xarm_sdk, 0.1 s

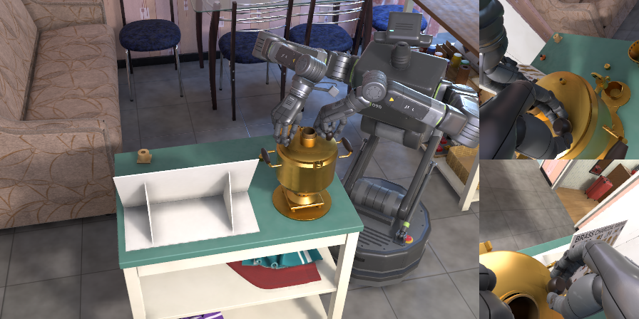R 615 -158 991, 0 0 -100, 98 -19 0, 18, tips 14 31 124, 24 64 125, 6 64 125, -10 41 58, -21 40 53. L 520 -62 991, -1 0 -100, -33 94 0, 18, tips 16 -31 124, 24 -64 125, 6 -64 125, -9 -41 58, -21 -40 52. Base. Camera 1799 414 1975, -66 -41 -63, -53 84 0
right.set_servo_cartesian([615.3, -158.4, 991.3, 179.9, 0.3, 78.9])
right.set_gripper_position(158)
right.move_thumb(14.4, 31.3, 123.7)
right.move_index(23.7, 64.1, 124.7)
right.move_middle(5.9, 64.3, 124.9)
right.move_ring(-9.6, 40.9, 58.1)
right.move_little(-21.3, 40.1, 53.0)
left.set_servo_cartesian([520.3, -61.8, 991.3, -180.0, -0.4, -160.8])
left.set_gripper_position(161)
left.move_thumb(16.3, -30.8, 123.9)
left.move_index(23.5, -63.9, 124.7)
left.move_middle(5.5, -64.0, 124.6)
left.move_ring(-9.4, -40.9, 58.0)
left.move_little(-20.9, -39.7, 52.4)
base.move(0.0, 0.0, 0.0)

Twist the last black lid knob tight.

right.set_servo_cartesian([615.6, -158.9, 992.5, 179.7, 0.7, 75.8])
right.set_gripper_position(33)
right.move_thumb(14.9, 35.3, 122.7)
right.move_index(23.2, 62.1, 124.2)
right.move_middle(5.9, 61.8, 123.9)
right.move_ring(-9.7, 40.9, 58.0)
right.move_little(-21.0, 39.9, 53.1)
left.set_servo_cartesian([520.4, -62.9, 992.1, -180.1, -0.1, -163.5])
left.set_gripper_position(37)
left.move_thumb(15.8, -34.3, 122.9)
left.move_index(23.0, -62.9, 124.2)
left.move_middle(6.1, -62.5, 124.1)
left.move_ring(-9.5, -40.9, 57.8)
left.move_little(-20.5, -39.7, 52.4)
base.move(0.1, 0.0, 0.0)
